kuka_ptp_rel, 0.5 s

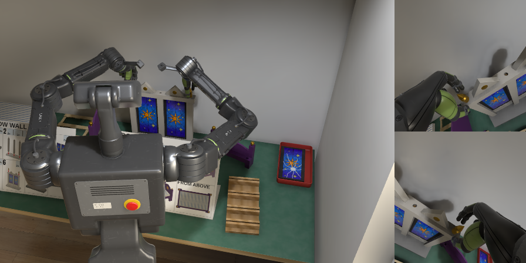R joints 76 42 -56 95 45 -93 54, 598 -251 353, 6 -2 -100, 96 -27 6, 38, tips 15 21 124, 24 73 125, 6 74 125, -10 40 64, -22 40 58. L joints 95 10 -85 61 67 -64 39, 666 -6 353, 6 -3 -100, -96 27 -7, 38, tips 15 -19 125, 24 -72 126, 6 -73 125, -10 -41 62, -21 -39 57. Torso joints 466. Base. Camera -905 -167 1385, 77 -6 -64, -7 -100 1

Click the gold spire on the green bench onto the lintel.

R: PTP_REL {A1 2.44, A2 -0.69, A3 0.76, A4 -1.01, A5 1.19, A6 -2.02, A7 -1.19}
R: GRIP(65.8)
R: SET_thumb({thumb_x -0.1, thumb_y -16.5, thumb_z 0.1})
R: SET_index({index_x -0.2, index_y 16.6, index_z 1.0})
R: SET_middle({middle_x 0.0, middle_y 16.6, middle_z -0.1})
R: SET_little({little_x 0.5, little_y -1.1, little_z 1.4})
L: PTP_REL {A1 2.89, A2 -0.37, A3 -0.93, A4 -1.00, A5 3.00, A6 -0.78, A7 -0.84}
L: GRIP(64.7)
L: SET_thumb({thumb_x 0.1, thumb_y 16.5, thumb_z -0.6})
L: SET_index({index_x 0.0, index_y -17.1, index_z 0.0})
L: SET_middle({middle_x 0.0, middle_y -17.1, middle_z 0.0})
L: SET_ring({ring_x 0.0, ring_y -0.7, ring_z 3.0})
L: SET_little({little_x 0.5, little_y 0.8, little_z 1.1})
SET_torso({t1 -1.7})
